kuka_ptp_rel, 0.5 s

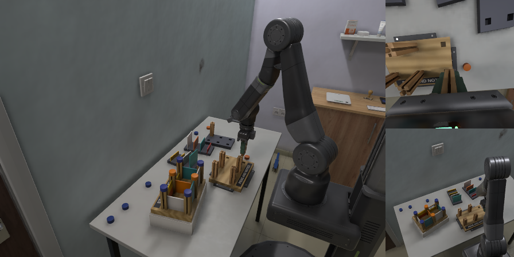R joints 19 34 116 0 30 -19, 358 -174 87, 0 0 -100, -1 -100 0, 23. Torso joints 463. Base. Camera 121 838 747, 41 -78 -47, -89 -46 1

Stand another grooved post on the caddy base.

PTP_REL {A1 -1.11, A2 2.09, A3 2.96, A4 0.03, A5 -5.06, A6 1.08}
GRIP(0.0)
